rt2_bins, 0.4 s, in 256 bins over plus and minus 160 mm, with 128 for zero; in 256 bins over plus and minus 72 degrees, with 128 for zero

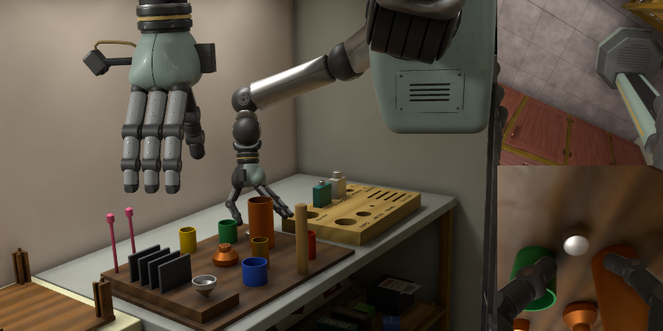R 480 -420 62, -6 28 -96, -100 5 8, 40, tips 0 -30 145, 23 103 129, 0 28 147, -23 101 131. L 333 449 433, 0 0 -100, 0 -100 0, 126, tips 0 76 145, 23 -74 147, 0 -74 147, -23 -74 147. Base. Camera 70 1122 599, 25 -94 -24, -97 -24 -5

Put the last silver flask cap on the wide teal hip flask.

0 128 128 123 129 128 128 174 128 128 128 128 128 128 128 128 128 128 128 128 128 128 128 128 128 128 0 128 128 128 128 128 128 128 128 128 128 128 128 128 128 128
